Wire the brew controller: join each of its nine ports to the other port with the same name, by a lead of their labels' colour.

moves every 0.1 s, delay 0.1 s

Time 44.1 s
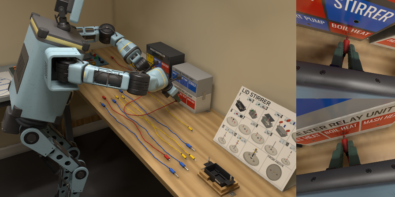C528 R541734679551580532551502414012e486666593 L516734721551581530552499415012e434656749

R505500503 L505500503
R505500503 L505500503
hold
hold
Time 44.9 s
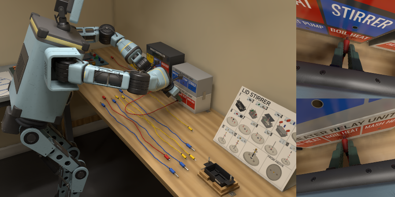C528 R543735680551580532551502414012e486666595 L517734722551581530552499415012e434657749

R509500505 L509500507
R511500506 L511500508
R513500506 L514500510
hold
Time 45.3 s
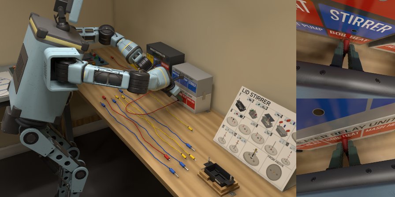C528 R544735681550581532551502414012e487666597 L519734722550582529552499415012e434658748

R511500505501500498500 L510500508
hold
hold
R504500501 L504500504
R499500498 L499499500
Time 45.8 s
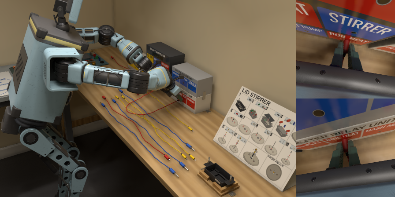C528 R544735681550581532552502414012e487666598 L519734722550582529552499415012e434658747

R498499498 L498499499
R498499499
R498499499
hold
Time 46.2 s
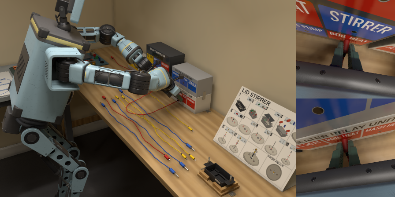C528 R544735681551580533552502414012e487666596 L519734723551581530552498415012e434657748

R499499500
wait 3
R499499500
hold
L498499499
hold
R499499500500500500516 L498499499500500500516
hold
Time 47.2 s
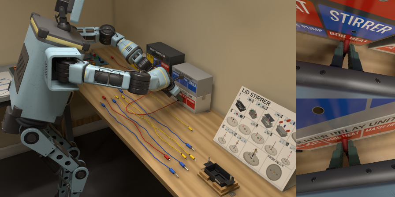C528 R544735681551580532551502414012e486666596 L519734722551580530552498415012e434657748

hold
hold
hold
R497495497 L498496499
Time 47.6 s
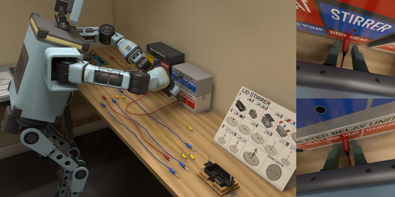C528 R544734681551580532551502414028e486666596 L518734722551580530552498415028e434657748

R492487493 L493488497
R488480486500502500500 L486482494500497500500
R487478476500504500500 L479480493500493500500
R491483469500509500500 L476484495500487500500
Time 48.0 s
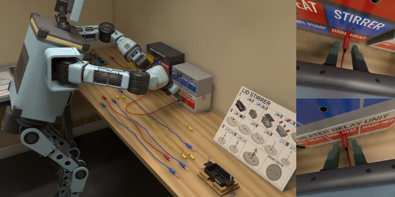C528 R541729678551580532550502414028e486664591 L515729721551580531553498415028e433653750

R497490465500514500500 L476490499500483501500
R500497464500517500500 L477496500500481501500
R502499463500519500500 L477498501501481500500
R502500463499519500500 L477500501501481500500
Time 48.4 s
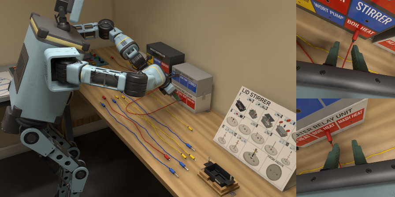C528 R539724663557579522533502406028e484661580 L505724720542581541571498430028e433649750

R503500463499519500500 L477500502501481500500
R503501463500519500500 L477501502500482501500
R503501462500519500500 L478501502500482501500
R503502463499519500500 L478501502501482500500
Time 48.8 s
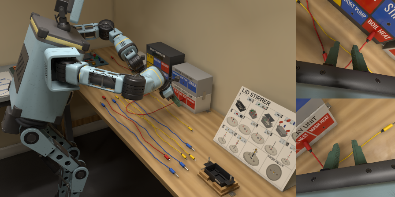C528 R540724647561579505505502400028e481662574 L495724721529580552588499453028e434650748

R503502463499520500500 L478502502501482500500
R504502463499520500500e496498491 L478502502500482501500
R504502463500519500500e496496491 L478502502500482501500
R504503464500519500500 L478503503501481501500
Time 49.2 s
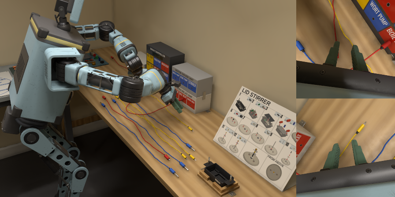C528 R541725631559579486476501403028e479662570 L485725722514580559598499478028e434651747

R504504463499519500500 L478504503501482501500
R504504463499519500500 L479503502500482500500e500501501
R503504463500519500500 L479503502500482500500e500496500
R503504463500519500500 L479504503501482501500e500497499
